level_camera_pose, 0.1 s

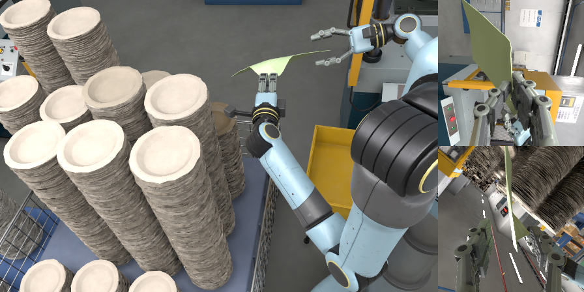R 185 678 856, -98 21 5, 12 70 -70, 55. L 46 687 773, 13 6 99, 1 -100 6, 1. Camera 1944, -10 78 62, 99 13 0
R546670464402521505512570430055 L512672443513506599501400506001

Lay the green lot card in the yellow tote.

R546669464402521505512570430015 L512672443513506599501400506000
